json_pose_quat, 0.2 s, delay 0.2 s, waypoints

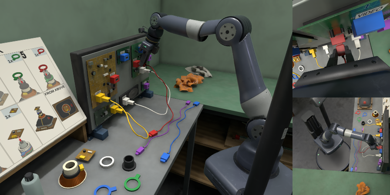R 598 270 263, 30 25 -92, 65 -76 0, 25. Camera -342 629 552, 84 -33 -44, -37 -93 0
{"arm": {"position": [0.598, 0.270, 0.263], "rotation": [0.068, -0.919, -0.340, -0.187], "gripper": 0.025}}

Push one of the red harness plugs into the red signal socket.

{"arm": {"position": [0.609, 0.281, 0.263], "rotation": [0.074, -0.915, -0.338, -0.205], "gripper": 0.000}}
